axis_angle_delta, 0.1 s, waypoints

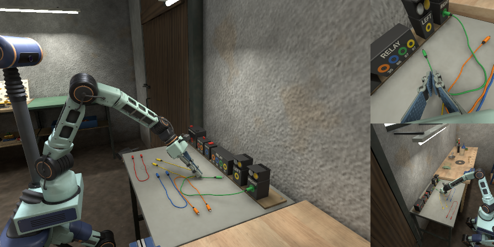R 617 -133 27, 51 -37 -78, -59 -81 0, 3. Base. Camera 249 -970 559, 33 89 -30, 93 -36 -3

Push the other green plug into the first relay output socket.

position: 0.2 0.1 -0.1; rotation: -0.14 -0.10 -0.98 0.9; gripper: 0.0
base: 0.0 0.0 0.0
